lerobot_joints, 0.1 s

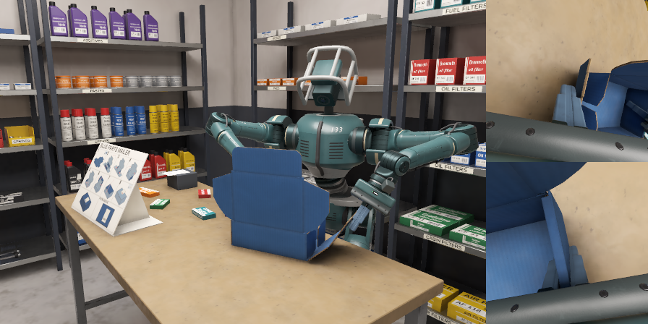R joints 106 26 -121 95 -100 57 74, 556 -116 830, 39 0 -92, -1 -100 -1, 9. L joints 108 58 -114 96 -74 46 38, 565 242 910, 42 -41 -81, 1 -89 45, 0. Torso joints 297. Base. Camera 1593 477 1303, -85 -48 -20, -49 87 -1
{"right_j1.pos": 106.0, "right_j2.pos": 25.9, "right_j3.pos": -121.2, "right_j4.pos": 94.6, "right_j5.pos": -100.3, "right_j6.pos": 56.7, "right_j7.pos": 74.2, "right_grip.pos": 9, "left_j1.pos": 108.3, "left_j2.pos": 57.9, "left_j3.pos": -113.6, "left_j4.pos": 95.7, "left_j5.pos": -73.8, "left_j6.pos": 46.0, "left_j7.pos": 38.1, "left_grip.pos": 0, "t1.pos": 297.1, "forward.pos": 0.0, "left.pos": 0.0, "turn_left.pos": 0.0}

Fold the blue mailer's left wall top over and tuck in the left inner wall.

{"right_j1.pos": 106.0, "right_j2.pos": 25.5, "right_j3.pos": -121.5, "right_j4.pos": 94.6, "right_j5.pos": -101.0, "right_j6.pos": 56.8, "right_j7.pos": 74.8, "right_grip.pos": 7, "left_j1.pos": 109.4, "left_j2.pos": 55.7, "left_j3.pos": -113.9, "left_j4.pos": 94.7, "left_j5.pos": -75.2, "left_j6.pos": 48.0, "left_j7.pos": 38.3, "left_grip.pos": 36, "t1.pos": 297.0, "forward.pos": 0.0, "left.pos": -0.1, "turn_left.pos": 0.0}
